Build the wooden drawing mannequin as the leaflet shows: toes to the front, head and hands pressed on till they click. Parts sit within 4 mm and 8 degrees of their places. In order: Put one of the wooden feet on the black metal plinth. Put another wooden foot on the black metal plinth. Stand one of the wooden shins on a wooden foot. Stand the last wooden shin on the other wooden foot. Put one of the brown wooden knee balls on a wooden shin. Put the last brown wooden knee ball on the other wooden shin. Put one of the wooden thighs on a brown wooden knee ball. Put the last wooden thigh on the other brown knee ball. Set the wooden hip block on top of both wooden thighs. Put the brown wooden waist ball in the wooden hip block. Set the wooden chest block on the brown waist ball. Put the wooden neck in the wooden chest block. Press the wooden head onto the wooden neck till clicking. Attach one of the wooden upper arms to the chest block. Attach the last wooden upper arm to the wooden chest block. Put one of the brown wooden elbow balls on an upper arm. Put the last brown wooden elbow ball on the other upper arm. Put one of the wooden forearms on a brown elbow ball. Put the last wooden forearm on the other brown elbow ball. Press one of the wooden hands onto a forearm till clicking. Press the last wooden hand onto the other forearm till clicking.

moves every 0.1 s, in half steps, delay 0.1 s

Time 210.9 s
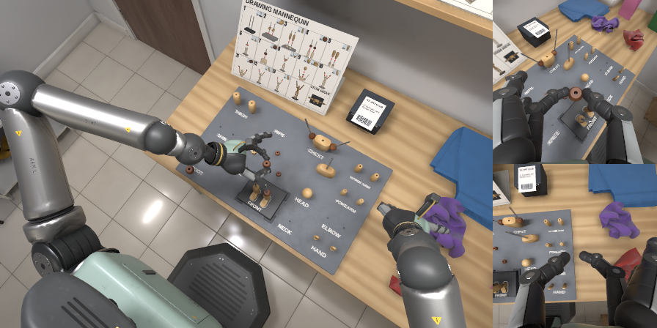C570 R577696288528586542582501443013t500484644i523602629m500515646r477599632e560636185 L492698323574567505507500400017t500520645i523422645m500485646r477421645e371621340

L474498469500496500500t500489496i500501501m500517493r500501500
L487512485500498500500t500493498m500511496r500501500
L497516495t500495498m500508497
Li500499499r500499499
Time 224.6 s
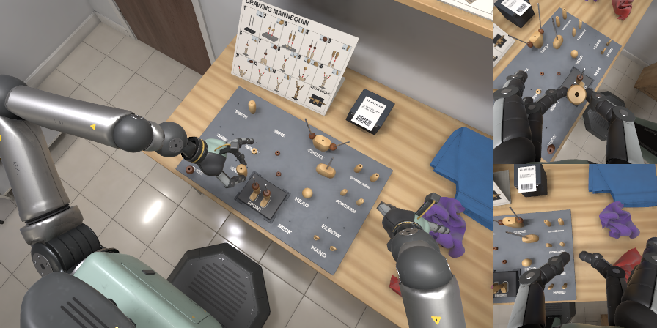C570 R577696289528586542582500443013t500484644i523602629m500515646r477599632e560636185 L480691319558582494492499400022t500523645i523421645m500483647r477423645e365623340

L522500497
L519504499498500501500
L512506499
L504510499
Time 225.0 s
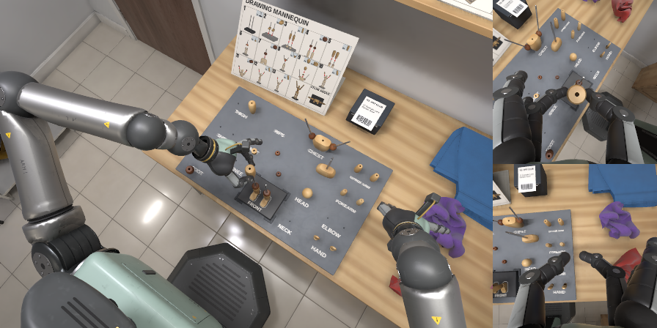C570 R577696288528586542582500443013t500484644i523602629m500515646r477599632e560636185 L485692319556582493492497400022t500523645i523421645m500483647r477423645e370623341

L499512498
L497516499
L497520499
L497536499
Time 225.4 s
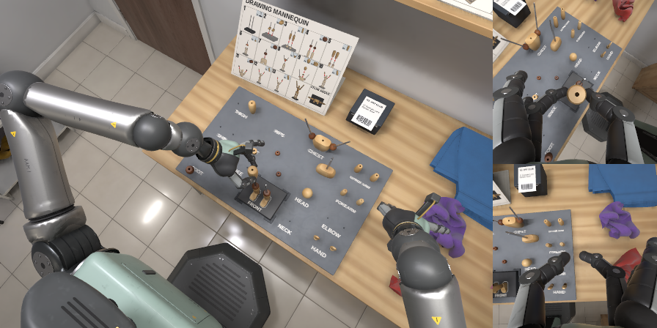C570 R577696288528586542582500443013t500484644i523602629m500515646r477599632e560636185 L486695319556582493492497400022t500523645i523421645m500483647r477423645e372624342

L496552498e514520513
L497564499e515524514
L497564499
L496556498
